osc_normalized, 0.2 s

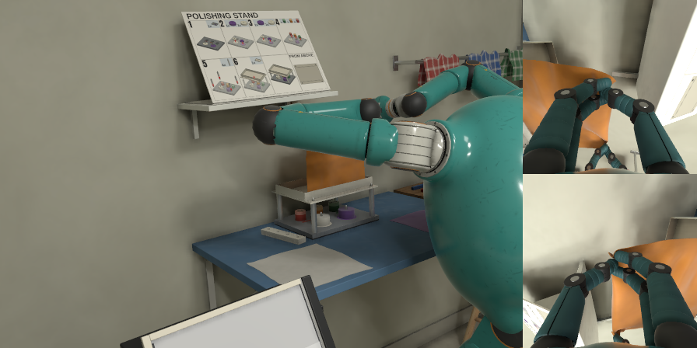R 554 -58 369, 99 2 -17, -17 0 -99, 0, tips 0 3 143, 12 15 146, -12 8 146. L 536 134 369, 98 -1 -18, 18 -1 98, 0, tips 0 -7 141, 12 -6 144, -12 -2 143. Base. Camera -725 1092 558, 84 -50 -21, -52 -85 -7

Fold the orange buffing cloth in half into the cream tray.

[0.042, 0.002, -0.029, -0.004, 0.017, 0.000, 1.00, 0.000, 0.000, 0.000, 0.000, 0.000, 0.000, 0.000, 0.000, 0.000, 0.054, -0.001, -0.030, -0.001, 0.013, 0.000, 1.00, 0.000, 0.000, 0.000, 0.000, 0.000, 0.000, 0.000, 0.000, 0.000, 0.000, 0.000, 0.000]
